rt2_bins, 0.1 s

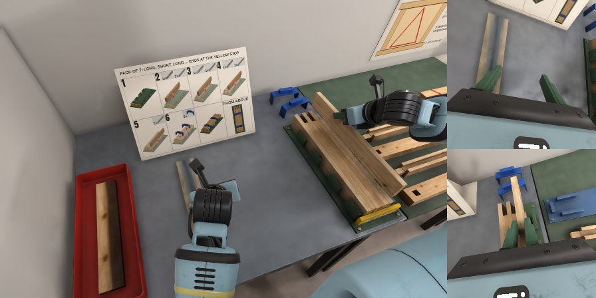R 538 -166 145, 71 2 -70, 0 -100 -2, 14. L 440 282 91, 61 -23 -76, -13 -97 19, 81. Base. Camera 97 390 699, 60 -22 -77, -33 -94 1

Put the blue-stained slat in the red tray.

0 128 126 127 128 128 128 255 126 140 125 140 128 126 67 128 128 128
